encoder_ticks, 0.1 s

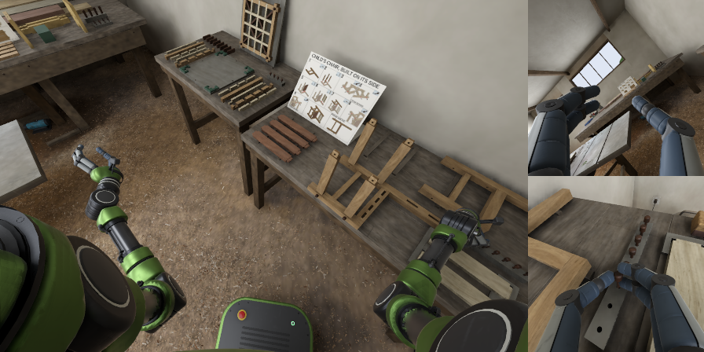R joints 41 15 76 -22 -32 142, 479 -720 857, -15 -77 -62, -98 19 0, 4, tips 0 -10 145, 12 11 147, -12 11 146. L joints 50 5 95 49 -36 -9, 529 683 1045, 62 73 30, 65 -26 -71, 45, tips 0 32 146, 12 -30 146, -12 -31 146. Torso joints 635. Base. Head 8 55. Camera 105 10 1630, 57 8 -82, 14 -99 0
2514,2220,2915,1796,1684,3665,4,0,-10,145,12,11,147,-12,11,146,2622,2103,3132,2611,1644,1942,45,0,32,146,12,-30,146,-12,-31,146,635,0,0,2048,2139,2675

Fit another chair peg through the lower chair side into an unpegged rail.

2516,2221,2936,1810,1666,3647,0,0,-5,143,12,6,145,-12,6,144,2622,2103,3132,2611,1644,1942,45,0,32,146,12,-30,147,-12,-31,146,635,0,0,2048,2138,2675
